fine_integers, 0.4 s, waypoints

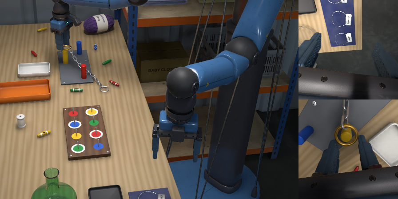R 323 -604 95, 0 0 -100, 93 37 0, 37. L 606 300 250, 0 0 -100, -67 74 0, 94. Base. Camera 1361 928 1099, -59 -57 -57, -72 69 5
32278,-60374,9522,-17619,-25964,34,3709,60559,29983,24993,11259,-29299,1,9400,0,0,0

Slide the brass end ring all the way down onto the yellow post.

32401,-61392,9603,-18102,-25715,4,78,60499,30034,24960,11258,-29298,7,9400,1,2,-1
